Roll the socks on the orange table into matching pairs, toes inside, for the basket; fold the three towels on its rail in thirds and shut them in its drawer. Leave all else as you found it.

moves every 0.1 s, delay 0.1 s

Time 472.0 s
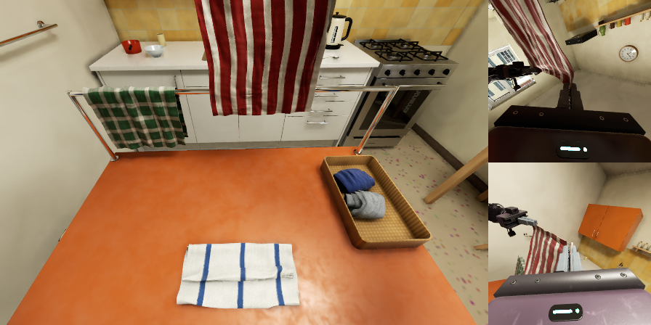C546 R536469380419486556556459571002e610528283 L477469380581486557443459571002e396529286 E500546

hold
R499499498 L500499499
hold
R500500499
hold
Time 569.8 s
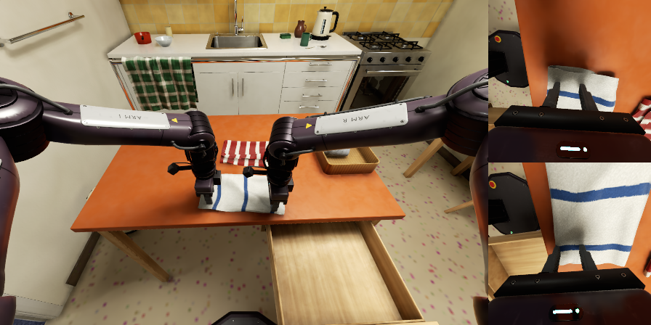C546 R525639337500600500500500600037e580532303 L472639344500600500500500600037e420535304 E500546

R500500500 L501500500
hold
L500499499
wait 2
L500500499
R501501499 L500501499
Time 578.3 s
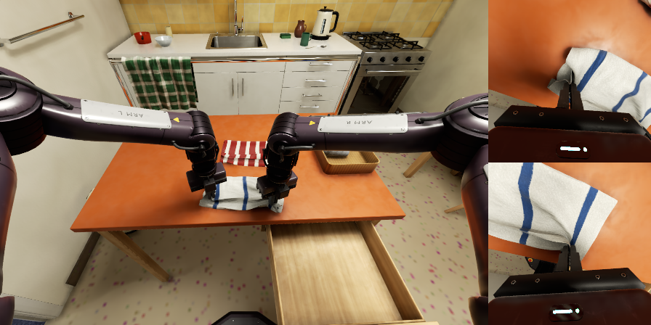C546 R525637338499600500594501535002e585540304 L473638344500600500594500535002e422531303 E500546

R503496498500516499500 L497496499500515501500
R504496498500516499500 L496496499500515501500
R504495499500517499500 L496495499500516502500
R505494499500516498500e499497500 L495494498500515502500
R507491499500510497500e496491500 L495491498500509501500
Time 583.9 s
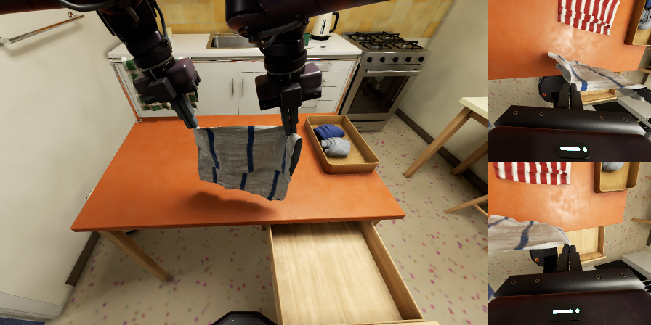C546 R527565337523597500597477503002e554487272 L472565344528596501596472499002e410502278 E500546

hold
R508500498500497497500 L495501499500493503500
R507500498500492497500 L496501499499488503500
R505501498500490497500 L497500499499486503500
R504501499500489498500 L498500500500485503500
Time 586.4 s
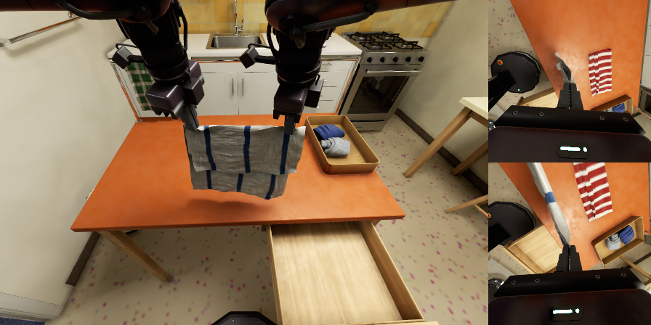C546 R527565340511597520534478591002e572488270 L472565343505598521532479592002e414497275 E500546

R502499502499485501500e510506506 L500499497499484501500
R502499502500485500500 L500499498499485501500e512494500
R502499502500485500500 L500499497500485501500e512491496
R502499500500486500500e508505504 L499499495500486501500
R502499499500491500500 L499499496500491500500
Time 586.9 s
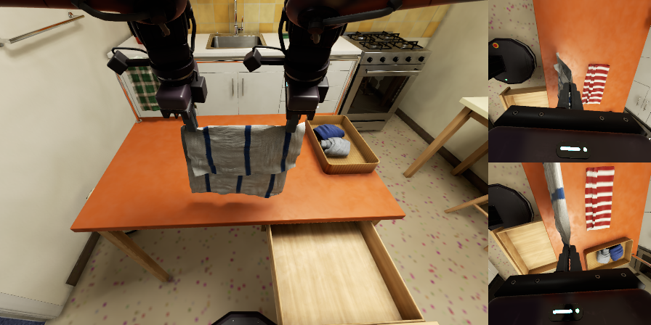C546 R528565342504598521506479598002e577489271 L472565342498598521504479598002e418494275 E500546

hold
hold
hold
hold
hold
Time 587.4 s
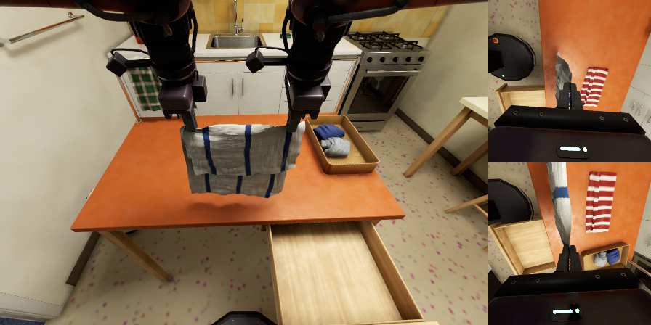C546 R528565342503598521501479598002e579490271 L472565342497598520499480598002e419494275 E500546

R501499498
R501499497 L500499498
hold
hold
R500499499
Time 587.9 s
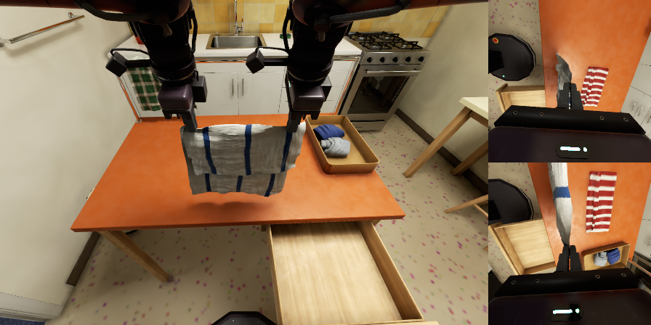C546 R528565341503598521501479598002e579490271 L472565342497598520499480598002e419494275 E500546

hold
hold
hold
hold
hold
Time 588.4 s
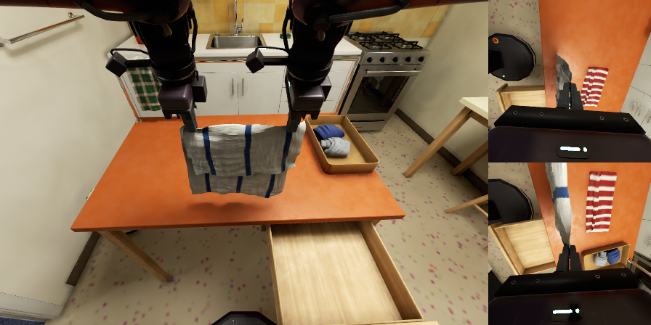C546 R528565341503598521501479598002e579490271 L472565342497598520499480598002e419494275 E500546

hold
hold
hold
B498497500
B494488500
B489477500
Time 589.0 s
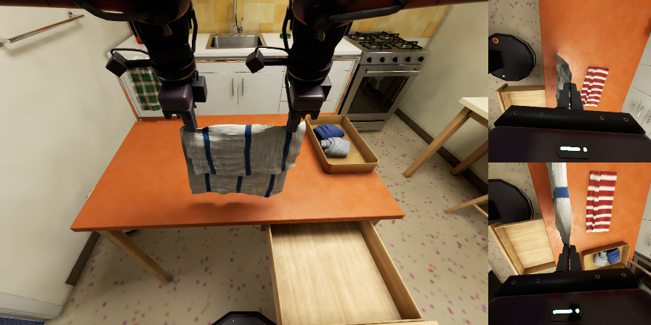C546 R528565341503598521501479598002e579490271 L472565341498598520499480598002e419494275 E500546

B484467500
B480459500
B477452501
B474447501
B472444501
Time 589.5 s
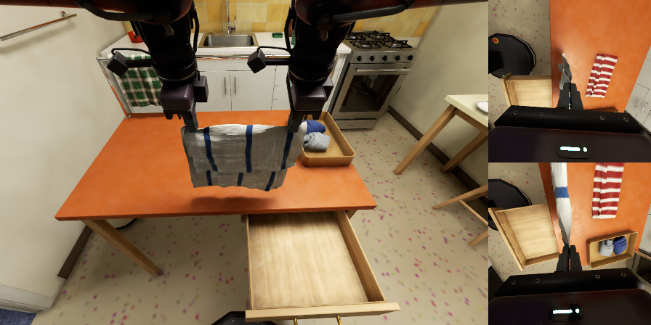C546 R529565341503598521502479598002e577490272 L472565341497598520499480598002e416494276 E500546

B472442501
B472443501
B473446500
B475450500
B479457500
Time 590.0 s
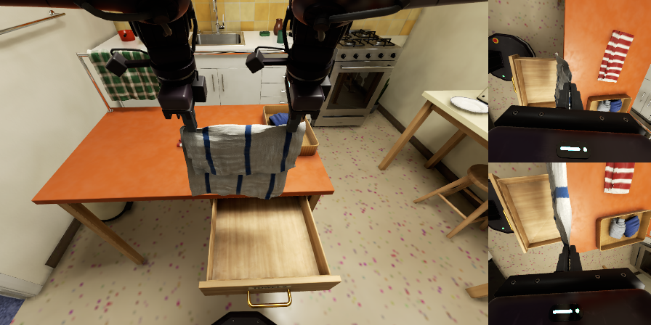C546 R528565342503598521501479598002e576490273 L471565342497598520499480598002e416494276 E500546

B483465500
B487473500
B492483501
hold
hold
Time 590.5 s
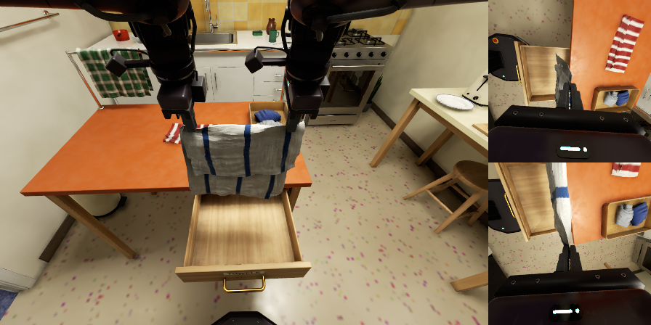C546 R527565342503598521501479598002e577490272 L471565342497598520499480598002e417494276 E500546

hold
hold
hold
hold
hold
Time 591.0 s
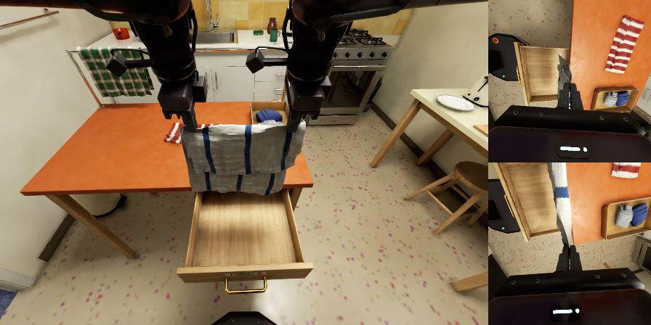C546 R528565341503598521501479598002e579490271 L472565341497598520499480598002e419494275 E500546

hold
hold
hold
hold
hold
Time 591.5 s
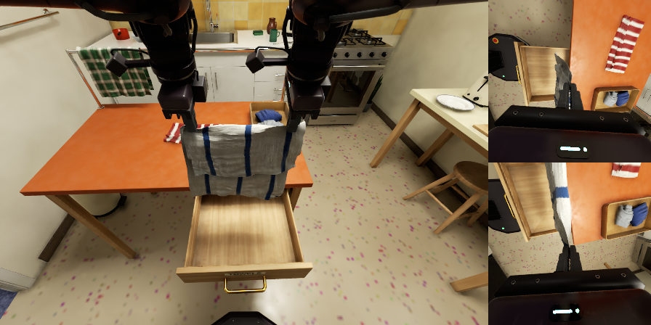C546 R528565341503598521501479598002e579490271 L472565342497598520499480598002e419494275 E500546

hold
hold
L500499499
hold
hold
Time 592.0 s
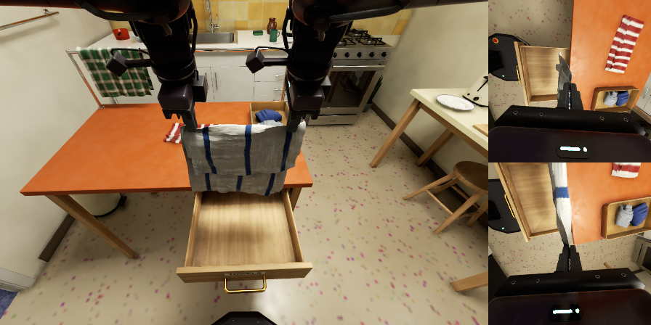C546 R528565341503598521501479598002e579490271 L472565342497598520499480598002e419494275 E500546

hold
hold
hold
hold
hold
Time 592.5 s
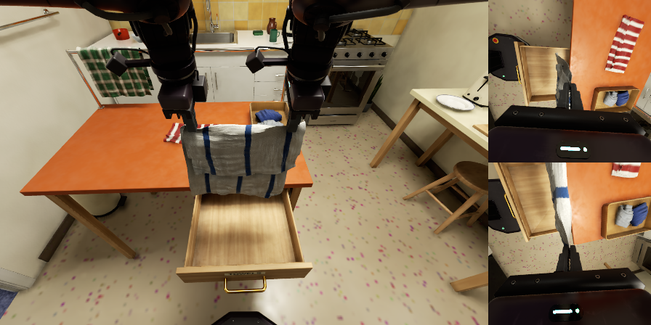C546 R528565341503598521501479598002e579490271 L472565342497598520499480598002e419494275 E500546

hold
hold
hold
hold
hold
hold
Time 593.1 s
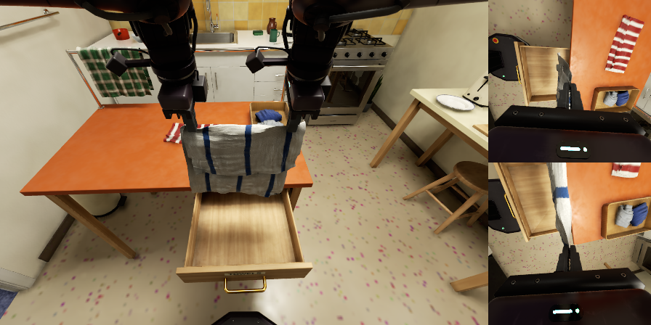C546 R528565341503598521501479598002e579490271 L472565342497598520499480598002e419494275 E500546

hold
hold
R502505489499500500500 L502505488499500500500
R503511480498499500500 L504511478
R504513476498499501500 L504513474498499500500
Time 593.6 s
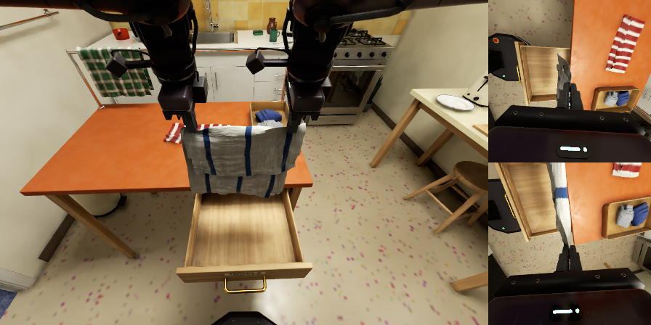C546 R528566340503598520501480598002e580491271 L472566340497598520499480598002e418494274 E500546

R504513477498499501500 L504513475497499499500
R503514480498499501500 L504515478
R502515481497498500500 L504515480498500499500
R502516482497499500500 L503516481497499499500
R502516483497499500500e507504500 L503516481497499499500e496504502
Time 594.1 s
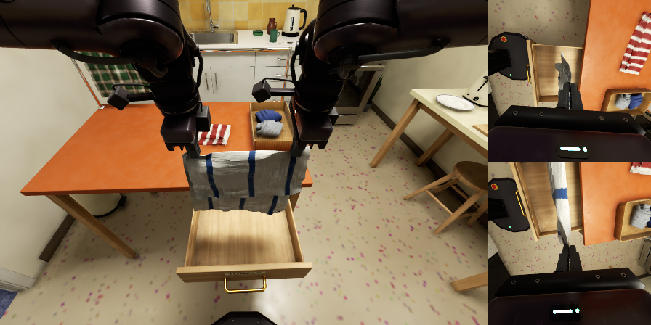C546 R530574329501599516499484599002e588494270 L474574328498599516498484599002e413497275 E500546

R502516484498499501500 L503516482498500500500
R502516484498499501500 L502516484498500500500
R502517486497499501500 L502517486497499499500
R501517489497499500500 L501517488
R500518490497499500500 L500518489498500499500
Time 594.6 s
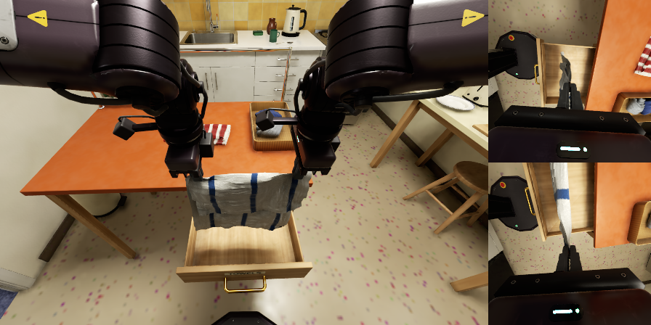C546 R531583321500599512498488599002e593497271 L476583319499599512497488599002e410500277 E500546

R500519490 L500519490497500500500
R500520490498500500500e500505508 L500520490497500500500
R501521490498500500500e498504508 L501521490498500500500
R500521492498500500500 L500521492498500500500
R500522492497500500500 L500522493498500500500
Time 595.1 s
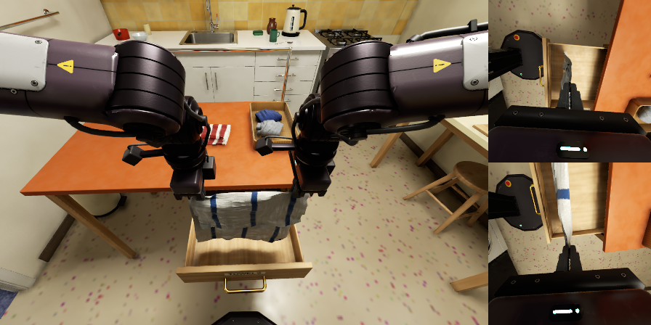C546 R531594316500600508497492600002e594500275 L476595314500600507497493600002e409504281 E500546

R500521494 L500521494498500500500e503507509
R500519497498500500500 L500519496498500500500e503506508
R500518501498500500500 L499518501498500500500e504508510
R500517506498500500500 L499517507498500500500e505509511
R500516512498500500500 L499517511497500500500e507509512
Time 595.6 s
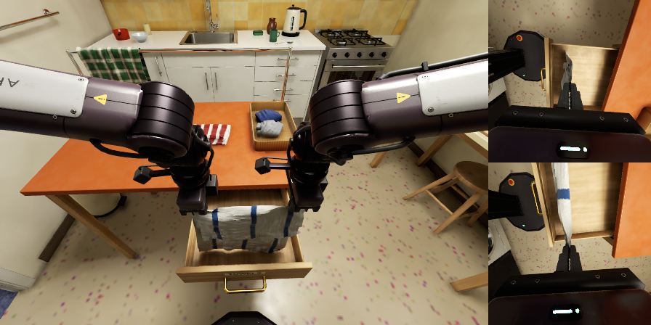C546 R531606314500600503497497600002e592504281 L476606313500600503497497600002e411508286 E500546

R499516515498500500500e493513517 L500516515e507508511
R499515516e496517518 L500515516499500500500e507508510
R500513515e495515515 L500513515e507508510
R500513515e493511513 L499513515e507508509
R499513516e494514514 L499513516e507508509
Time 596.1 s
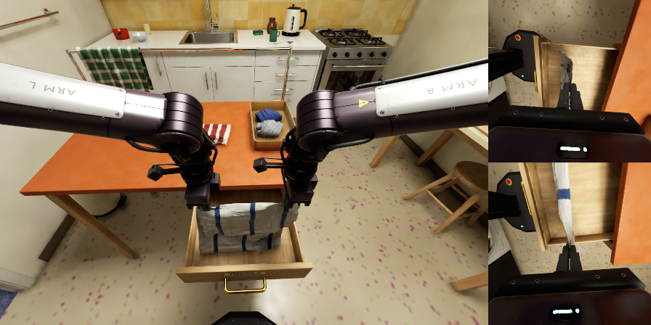C546 R531615322500600500497500600002e589511288 L476615320500600499497501600002e415513291 E500546

R499513517e496518515 L499513517e508508509
R500513518e494515513 L500513518
R500512518 L499513519
R499512519 L499512519
R499512519e491515512 L499511519e506515510
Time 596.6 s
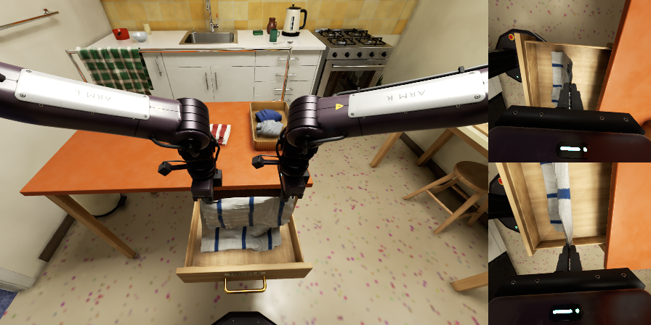C546 R531623332500600500497500600002e586518295 L475623331500600500497500600002e419517296 E500546

R499511520e493519512 L499511520e504518511
R500510521 L499511521
R500510522 L499510522
R499510522 L500510522
R499509523e485515511 L500509523e511515509
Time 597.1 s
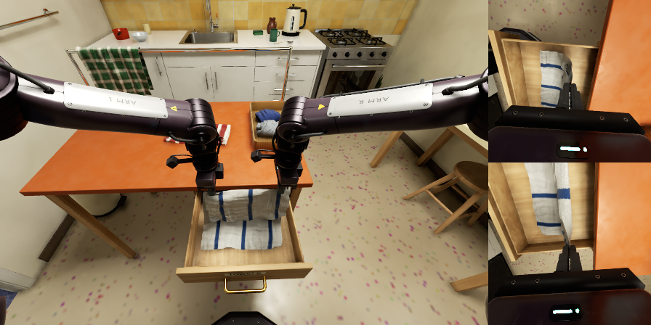C546 R531629344500600500497500600002e582525300 L475629343500600500497500600002e423524301 E500546

R499508524e486519511 L499508524e510519510
R499508523 L499508523
R500505514 L499505514
hold
L500498498
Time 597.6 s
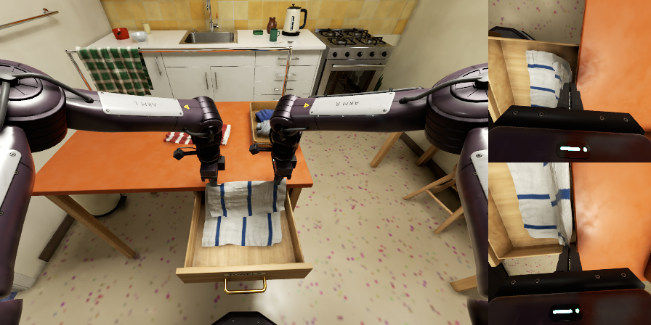C546 R530634356500600500497500600002e576532304 L475634354500600499497501600002e428531304 E500546

hold
hold
hold
hold
hold
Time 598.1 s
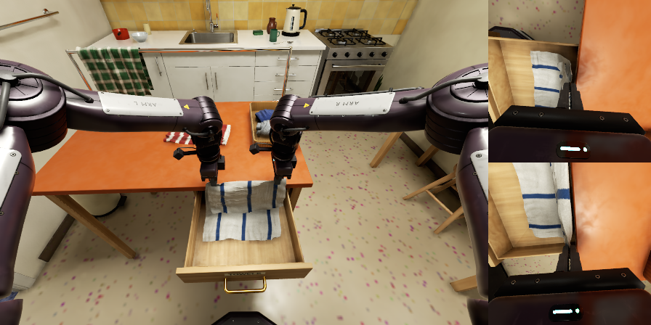C546 R530634356500600500497500600002e576532305 L475634355500600500497500600002e428531305 E500546

hold
hold
hold
hold
R497502498 L497502498
R494504497 L494504497
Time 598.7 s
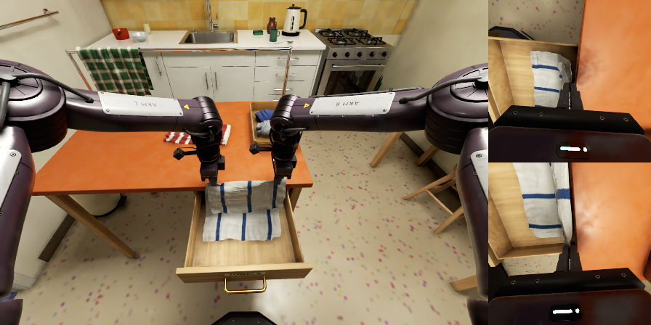C546 R530634356500600500497500600002e576532305 L475634355500600500497500600002e428531305 E500546

R493506497 L493506497
R493507496 L493507496
R495508495 L495509495500499499500
R497509494 L497510494e494511501
R498511491 L499511491500500500500e495514502
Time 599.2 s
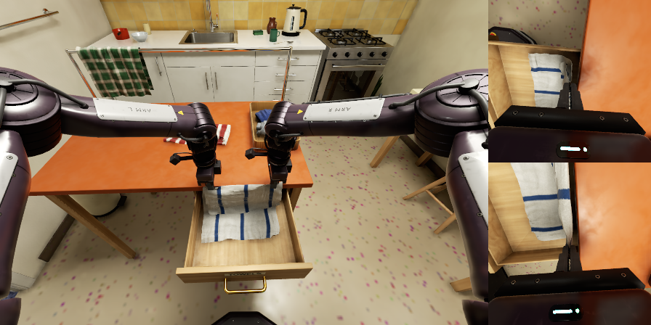C546 R527638355500600500497500600002e574534306 L471638353501600500496500600002e425533305 E500546

R500513488 L499512489e496513502
R500514485 L500514485
R500516481 L500516481
R500518478 L499517479
R500518477 L500518477
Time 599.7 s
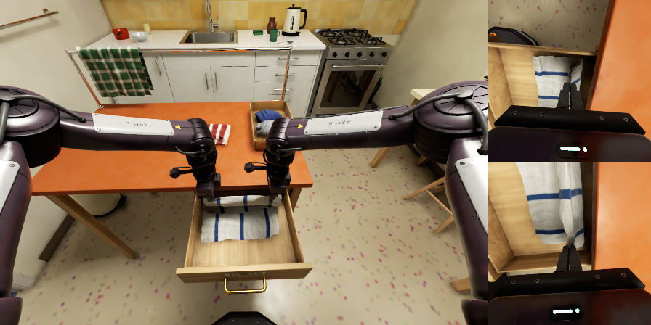C546 R526647347500600500497500600002e576538306 L471647346500600500497500600002e421539305 E500546

R500517478 L500518477
R500518479499499500500 L500518479
R500517480 L500517480
R501517479e500508501 L500517480
R501516480 L500517480
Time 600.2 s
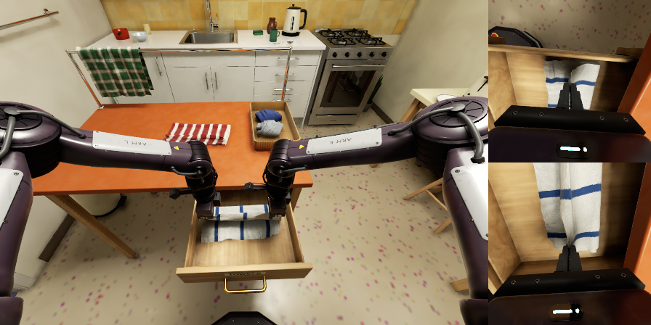C546 R526657336500600500497500600002e579543306 L471657334500600500497500600002e418544304 E500546

R500517480 L500517480
R500516480 L500516480
R500515482e503515500 L500515482e495516499
R500513484e506519499 L500513484e495517498
R500511485e507520498 L500511486e498511499
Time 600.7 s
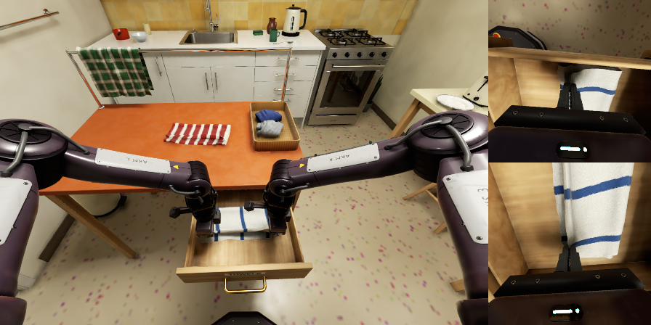C546 R526666326500600500497500600002e581549306 L471666324500600500497500600002e415551304 E500546

R500508487501500500500e506515498 L500508487501500500500e499508499
R501507489e505512498 L500507489e497511498
R500506491502500500500e503509498 L500506491502500500500e496512498
R500505492 L500505492e498511498
R501503493501500500500 L500503493501500500500
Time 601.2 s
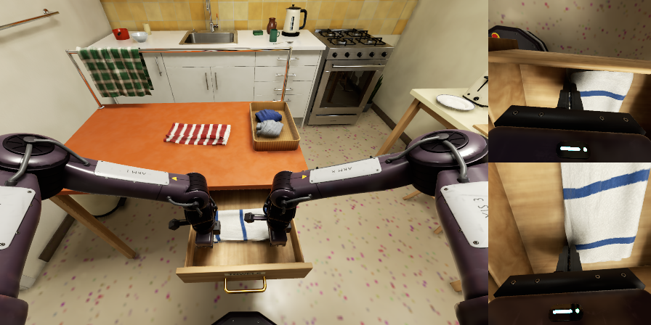C546 R526671320500600502497498600002e584556305 L471671319500600502497498600002e413557303 E500546

R501503494501500500500 L500503494501500500500
hold
hold
R500501499500500500500
hold
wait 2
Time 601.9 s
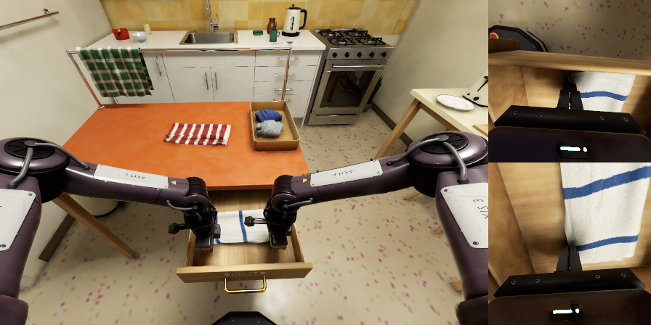C546 R526671319500600503497497600002e585557305 L471672317500600503497497600002e412558303 E500546

hold
L501500500
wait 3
R500499499
hold
hold
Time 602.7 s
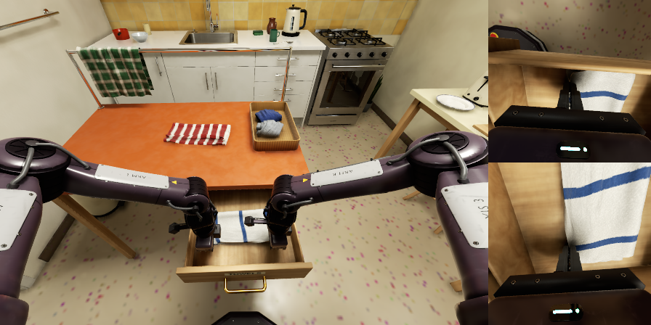C546 R526671319500600503497497600002e585557305 L471672317500600503497497600002e413558303 E500546

hold
R500499499
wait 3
R500501499500500500510 L499499499501500500510
R500502499
R500501498 L499498499
R500500499500500500513 L499497498500500500516
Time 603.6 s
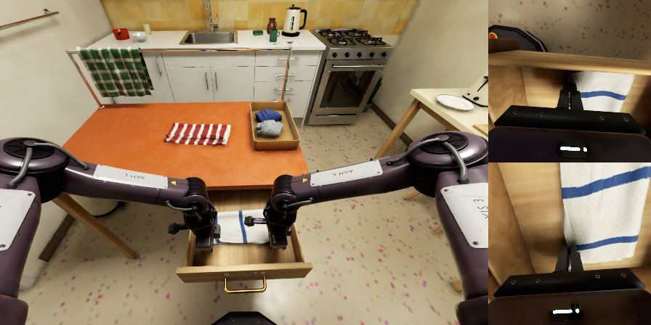C546 R526671318500600503497497600011e585557305 L471672317500600504497496600002e412558303 E500546

R500498499 L500496498
R500497499500500500503 L500496498500500501504
R501496498 L500495497
R501494496499500500503 L500495496499500500503
R500492496 L500493496
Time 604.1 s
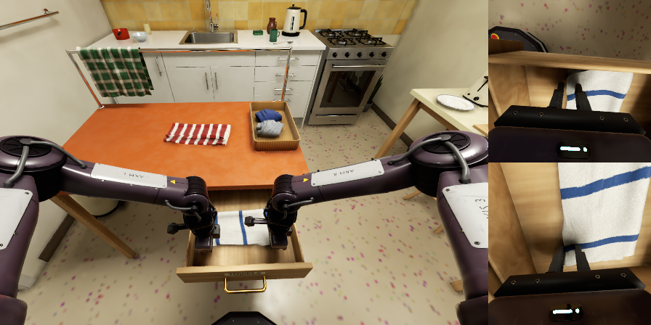C546 R527670318500600503497497600024e585557305 L471670316500600504497496600024e412557302 E500546

R500490497499500500503 L500490496499500500500
R500483498 L500483498499500500500
R500475500499500500503 L500475501499500500506
R500469503 L500469502499500500500
R499466504499500500503 L500466504499500500500e498481498
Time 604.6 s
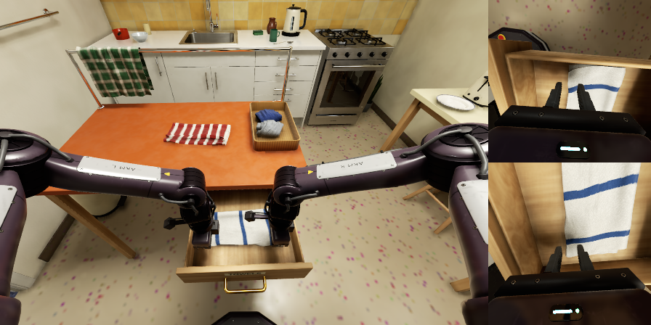C546 R527661317500600501497499600030e587552304 L471660316500600502497498600030e410553301 E500546

R500468507 L500468507e498480498
R500471510 L500471509499500500505
R500474513 L500474512
R500475516500500500505e497485499 L499475516
R500476519e494486500 L499476519
